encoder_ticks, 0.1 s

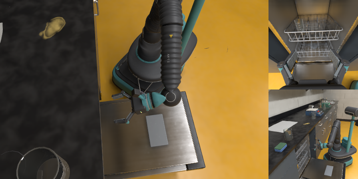R joints -40 18 103 -75 76 -62, 611 175 108, 67 -66 -34, -71 -71 0, 96. Torso joints 79. Camera 851 404 916, -40 -24 -88, -61 79 6
1596,2249,3220,1192,2909,1341,96,79

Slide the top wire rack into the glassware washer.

done
